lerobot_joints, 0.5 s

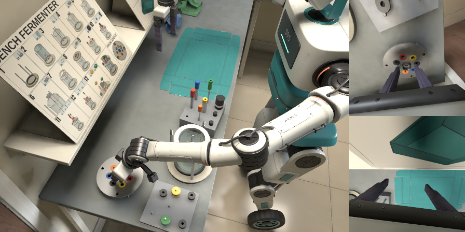R joints 103 37 -97 76 -80 94 -118, 550 -240 232, 0 0 -100, -39 -92 0, 128. L joints 81 33 -99 45 -75 50 -24, 701 300 51, 38 -22 -90, 50 87 0, 50. Torso joints 386. Base. Camera 501 791 973, 1 -63 -77, -100 -2 0
{"right_j1.pos": 103.1, "right_j2.pos": 36.9, "right_j3.pos": -96.7, "right_j4.pos": 75.8, "right_j5.pos": -80.1, "right_j6.pos": 93.6, "right_j7.pos": -118.5, "right_grip.pos": 100, "left_j1.pos": 80.7, "left_j2.pos": 33.3, "left_j3.pos": -99.1, "left_j4.pos": 44.7, "left_j5.pos": -74.9, "left_j6.pos": 50.3, "left_j7.pos": -23.5, "left_grip.pos": 39, "t1.pos": 386.2, "forward.pos": 0.0, "left.pos": 0.0, "turn_left.pos": 0.0}

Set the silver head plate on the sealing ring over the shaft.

{"right_j1.pos": 103.1, "right_j2.pos": 36.9, "right_j3.pos": -96.7, "right_j4.pos": 75.8, "right_j5.pos": -80.1, "right_j6.pos": 93.6, "right_j7.pos": -118.5, "right_grip.pos": 100, "left_j1.pos": 79.4, "left_j2.pos": 31.4, "left_j3.pos": -98.6, "left_j4.pos": 41.6, "left_j5.pos": -74.4, "left_j6.pos": 49.9, "left_j7.pos": -25.1, "left_grip.pos": 39, "t1.pos": 386.3, "forward.pos": 0.0, "left.pos": 0.0, "turn_left.pos": 0.0}
